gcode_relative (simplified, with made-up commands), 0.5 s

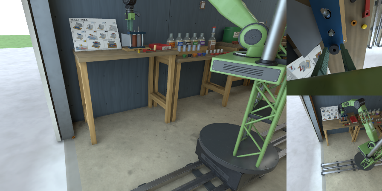R 986 125 967, 0 0 -100, -97 25 0, 33. Base. Camera -192 1126 1018, 65 -65 -40, -70 -71 1

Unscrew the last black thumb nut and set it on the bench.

G91 G1 X-0.7 Y-0.2 Z0.1 A0.5 B0.2 C-43.6 S33.1
